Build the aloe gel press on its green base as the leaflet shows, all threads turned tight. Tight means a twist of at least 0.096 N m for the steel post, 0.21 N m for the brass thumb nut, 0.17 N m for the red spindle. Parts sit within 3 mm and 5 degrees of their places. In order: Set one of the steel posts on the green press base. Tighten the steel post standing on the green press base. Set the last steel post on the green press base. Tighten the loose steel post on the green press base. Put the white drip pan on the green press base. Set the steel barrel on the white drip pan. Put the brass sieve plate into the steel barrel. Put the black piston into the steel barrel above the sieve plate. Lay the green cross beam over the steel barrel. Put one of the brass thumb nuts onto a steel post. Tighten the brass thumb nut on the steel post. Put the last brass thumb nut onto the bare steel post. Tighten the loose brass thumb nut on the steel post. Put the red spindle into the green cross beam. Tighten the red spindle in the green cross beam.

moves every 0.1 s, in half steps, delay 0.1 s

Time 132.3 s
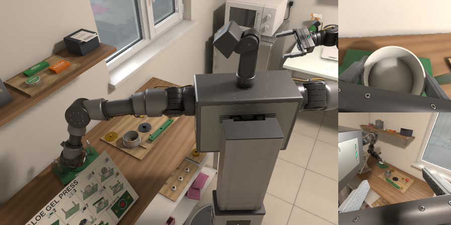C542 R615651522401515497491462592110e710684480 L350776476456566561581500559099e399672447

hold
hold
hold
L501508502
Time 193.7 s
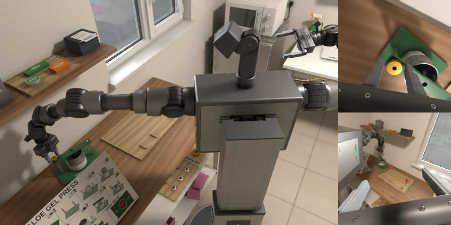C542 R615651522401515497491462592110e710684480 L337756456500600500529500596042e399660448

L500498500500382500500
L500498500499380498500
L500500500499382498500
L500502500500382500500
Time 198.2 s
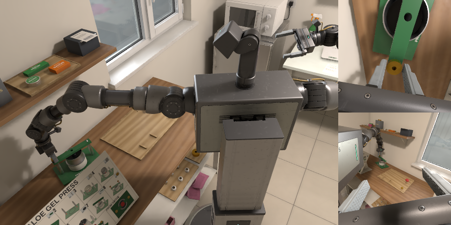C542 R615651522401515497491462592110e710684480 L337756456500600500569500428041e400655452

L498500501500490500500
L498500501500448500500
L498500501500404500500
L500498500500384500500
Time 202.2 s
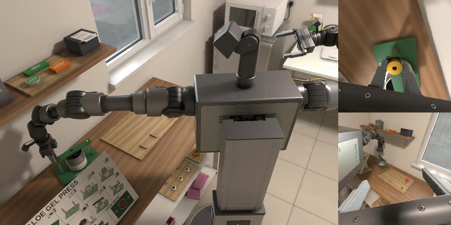C542 R615651522401515497491462592110e710684480 L337756456500600500480500598029e399662448

L502500499500620500500
L502500499500620500500
L502500499500622500500
L502500499500620500500
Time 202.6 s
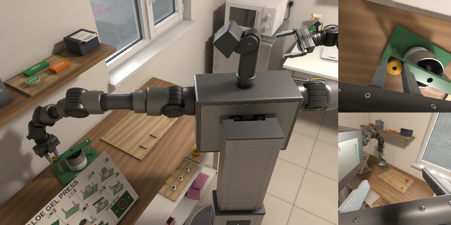C542 R615651522401515497491462592110e710684480 L337756456500600500565500576029e399659448

L502500499500622500500
L501500497500622500500
L501500497500620500500
L501500497498622501500
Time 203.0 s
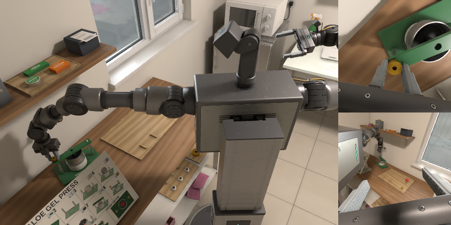C542 R615651522401515497491462592110e710684480 L337756456500600501599500486029e399656450

L502500499498612501500
L502500499500572500500
hold
L501500497500504500500
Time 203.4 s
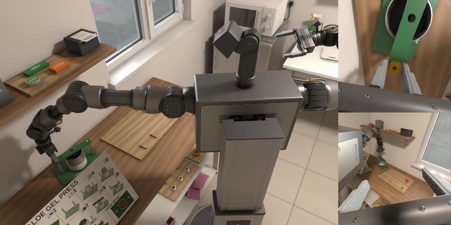C542 R615651522401515497491462592110e710684480 L337756456500600500571500429029e399655452

hold
L502500499500498500513
hold
L499500498
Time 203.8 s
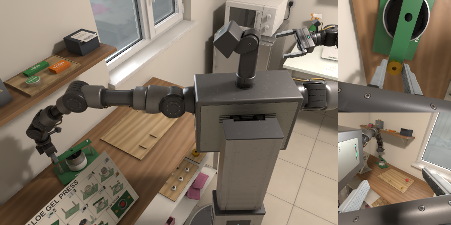C542 R615651522401515497491462592110e710684480 L337756456500600500569500428042e399655452

hold
L498500501500492500500
L498500501500452500500
L500498500500410500500
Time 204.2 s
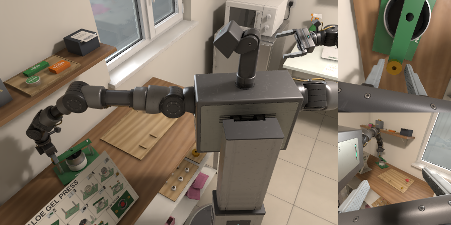C542 R615651522401515497491462592110e710684480 L337756456500600500574500433042e399655452

L500498500500388500500
L502500499500386500500
L502500499500384500500
L500500500500384500500
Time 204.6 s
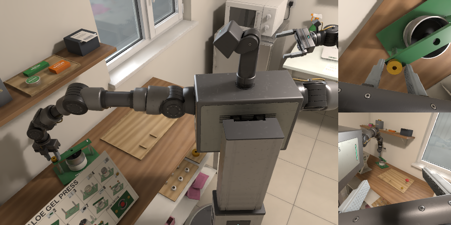C542 R615651522401515497491462592110e710684480 L337756456500600500600500507042e399656450

L500500500500384500500
L500500500499384498500
L500500500499386498500
L500500500498386501500
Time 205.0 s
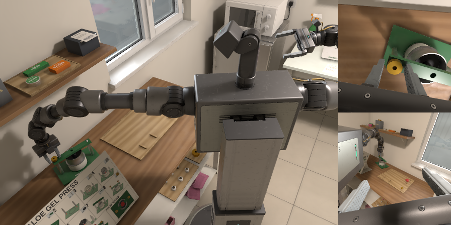C542 R615651522401515497491462592110e710684480 L337756456500600501559499580042e399659448

L500500500498384501500
L500500500500386500500
L501500497500386500500
L502500499500384500500
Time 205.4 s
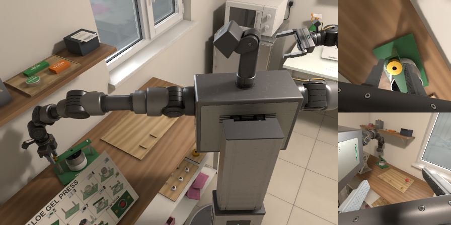C542 R615651522401515497491462592110e710684480 L337756456500600500468500595042e399663448

L500500500500386500500
L500500500499386498500
L499500498499384498500
L502500499500384500500
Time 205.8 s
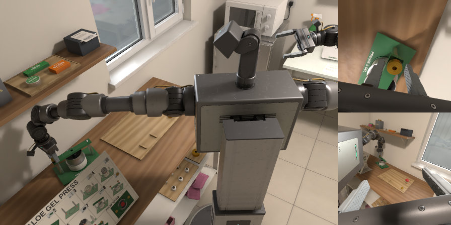C542 R615651522401515497491462592110e710684480 L337756456500600500407500537042e399666449

L502500499498386501500
L501498497500384500500
L501500502500384500500
L500500500500386500500
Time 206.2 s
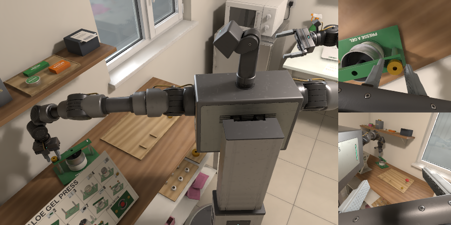C542 R615651522401515497491462592110e710684480 L337756456500600500407500464042e399666449

L501502502500384500500
L499498498500392500480
L500498500500430500500
hold
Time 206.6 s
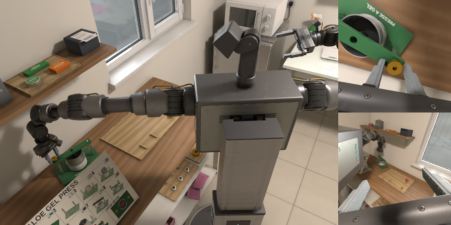C542 R615651522401515497491462592110e710684480 L337756456500600500460500408032e399667449

hold
L500500500500508500500
L500500500500550500492
L500500500500596500500
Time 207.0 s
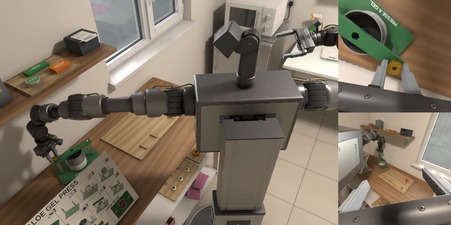C542 R615651522401515497491462592110e710684480 L337756456500600500458500409029e399667450

L500500500500616500500e501504502
L500500500500620500500
L500500500500622500500
L502502499500622500500
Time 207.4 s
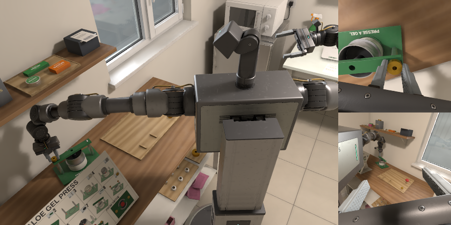C542 R615651522401515497491462592110e710684480 L337756456500600500404500471029e399667450

L500502500500622500500
L500502500500622500500
L500502500500622500500
L500502500500622500500
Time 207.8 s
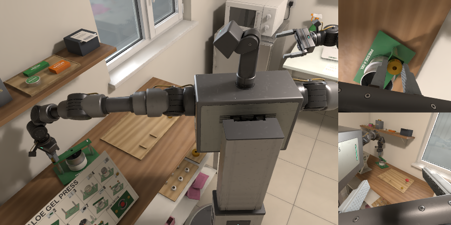C542 R615651522401515497491462592110e710684480 L337756456500600501418500557029e399666449

L500502500500622500500
L500502500500620500500
L500502500500622500500
L500502500500622500500
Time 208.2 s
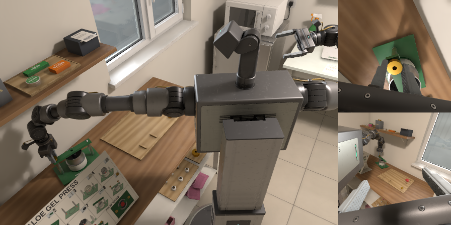C542 R615651522401515497491462592110e710684480 L337756456500600500494500600029e399663448

L502502499500620500500
L502502499500620500500
L500502500500622500500
L502502499500614500500
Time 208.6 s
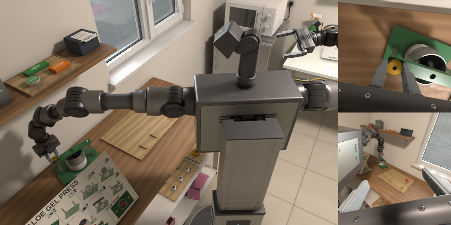C542 R615651522401515497491462592110e710684480 L337756456500600500581500558029e399658449

L502502499500570500500
L502502499500526500500
hold
L502500499500500500500
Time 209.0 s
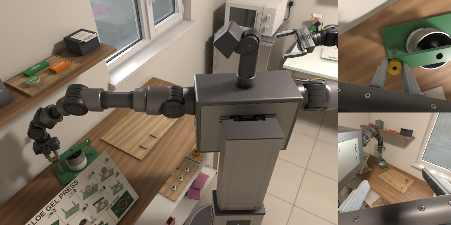C542 R615651522401515497491462592110e710684480 L337756456500600500596500530029e399657449

hold
L502500499500504500500
L502500499500528500500
L502500499500554500500
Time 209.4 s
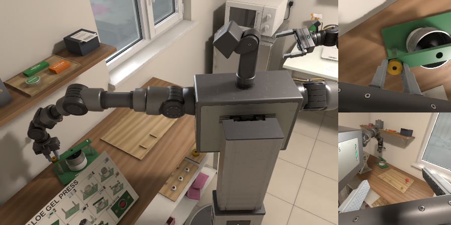C542 R615651522401515497491462592110e710684480 L337756456500600500597500525029e399657449

L502500499500566500500
L502500499500570500500
L502500499500570500500
L502500499500572500500
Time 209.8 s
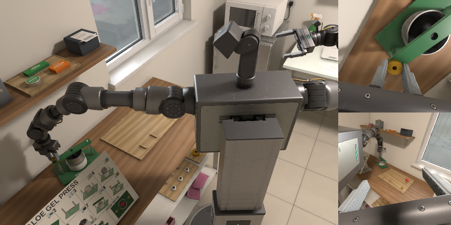C542 R615651522401515497491462592110e710684480 L337756456500600500596500471029e399655451

L502500499500574500500
L502500499500574500500
L502500499500574500500
L502500499500566500500
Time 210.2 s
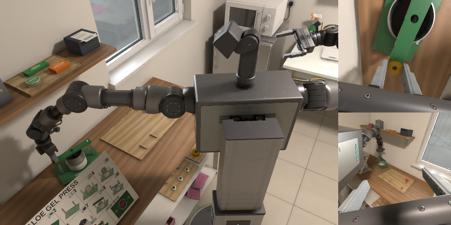C542 R615651522401515497491462592110e710684480 L337756456500600500567500426029e400655453

L500500500500542500500
hold
L499500498
L499500498500502500500
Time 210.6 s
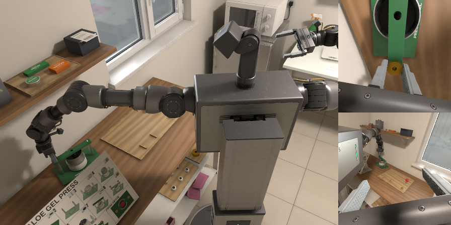C542 R615651522401515497491462592110e710684480 L337756456500600500553500415029e400655453

L499500498500502500513
hold
hold
hold
L500498500500498500500
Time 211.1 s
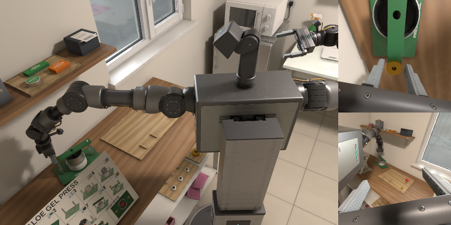C542 R615651522401515497491462592110e710684480 L337757456500600500552500415042e400656453

L500494500500484500500
L500490500500464500500
L501484502500440500500
L500478500500422500500e501482485
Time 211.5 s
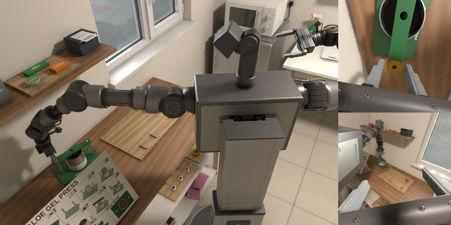C542 R615651522401515497491462592110e710684480 L337755456500600500567500426042e400655453

L500476500500414500500
L506478504500416500500
L516484522504434499500
L531492547513458500500
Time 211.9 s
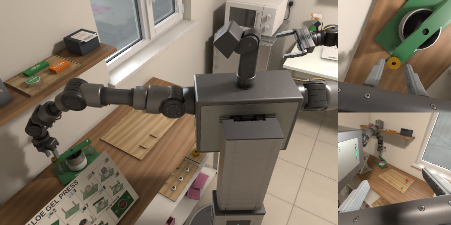C542 R615651522401515497491462592110e710684480 L337750457500600501598501478042e400651450

L549498574519472500500
L562498595523476500500
L570500605527478499500
L570500607529478499500
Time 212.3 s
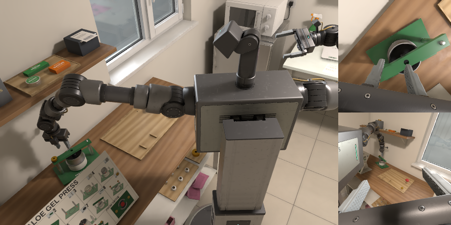C542 R615651522401515497491462592110e710684480 L349750474498599515600502500042e401643446

L570500605528480497500
L568500608528480497503
L568500606528478495500e498514482
L570500605529478492500
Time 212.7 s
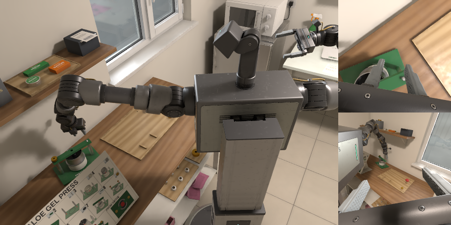C542 R615651522401515497491462592110e710684480 L364750496496594535599498516042e402640442

L570498605529480492500
L572498606529480492500
L573500602527482491500
L576502599522482490500
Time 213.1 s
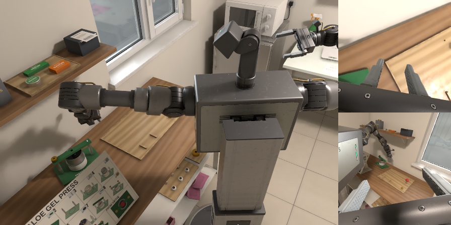C542 R615651522401515497491462592110e710684480 L379750519494585553595488530045e401645441

L582504591517480488500
L590506584513480487500
L596508577506482487500
L599512568501482485500
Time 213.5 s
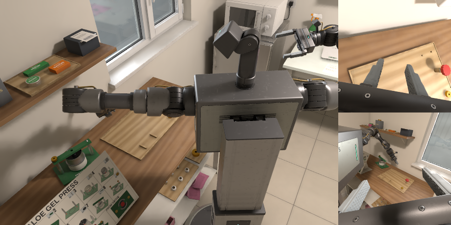C542 R615651522401515497491462592110e710684480 L400751540493579561587474542045e399658448

L604516558494482483500
L608520550487482486500
L613522540480480486500
L613524529476480485500
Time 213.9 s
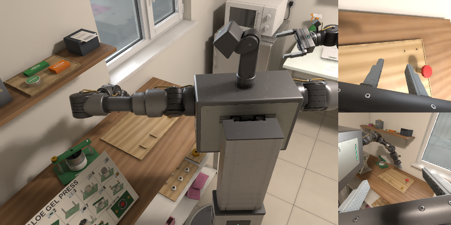C542 R615651522401515497491462592110e710684480 L420755550494583555578469554045e400669457

L617526521470482485500e539578615
L619526514464482487500e553568632
L620526510463480489500e565540643
L621528507461480490500e575510646
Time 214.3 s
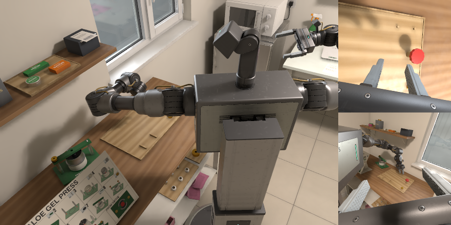C542 R615651522401515497491462592110e710684480 L445760554497594535566476571045e407686479

L619526508461480490500e582484641
L616526507461480492500e589474630
L601528510469482496500e587476608
L581530515478488499500e579480583
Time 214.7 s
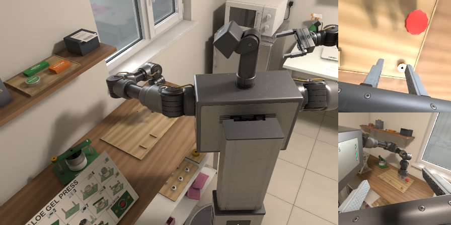C542 R615651522401515497491462592110e710684480 L473767556500600506553495585045e429684514

L556530517487494498500e562484559
L535524516e539492533
L515514507e518496515
hold
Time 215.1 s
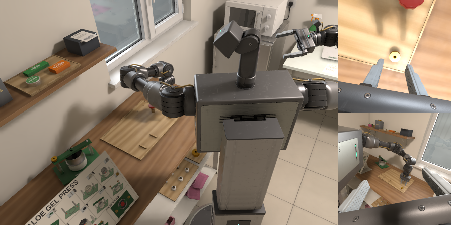C542 R615651522401515497491462592110e710684480 L482772559500600500550500586045e438682522

hold
hold
L500516500500498500500e503500501
L500534500e508502506
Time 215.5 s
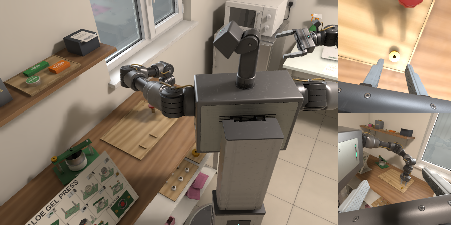C542 R615651522401515497491462592110e710684480 L482772559500600500550500587045e439681523

L500548500e510516503
L500554500e511528501
L499548498
L499534498
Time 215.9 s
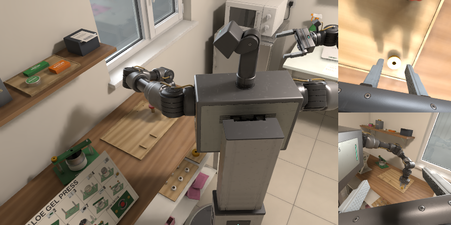C542 R615651522401515497491462592110e710684480 L482784559500600500549500587045e442686523

L500516500
hold
hold
L500500500500500500477
hold
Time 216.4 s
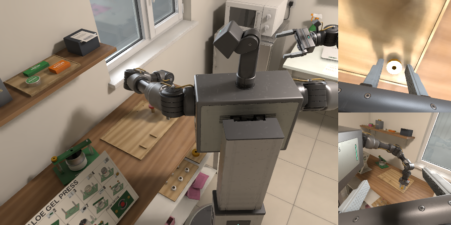C542 R615651522401515497491462592110e710684480 L482786559500600500549500587045e442687523

hold
hold
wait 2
L499498498500500500491
hold
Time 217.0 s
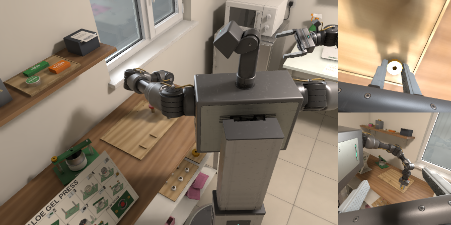C542 R615651522401515497491462592110e710684480 L481786559500600500550500587029e442687523

L500500500
hold
hold
L500480500
L499458498
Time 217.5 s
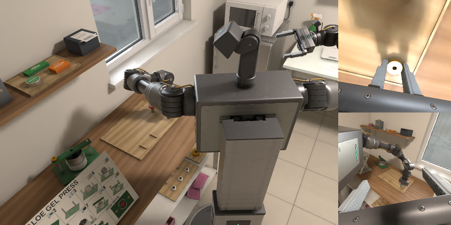C542 R615651522401515497491462592110e710684480 L481786559500600500549500587029e442687523

L492438494500492500500
L481426487500482500500
L459432474500462500500e453450474
L436448456500440500500e439452457
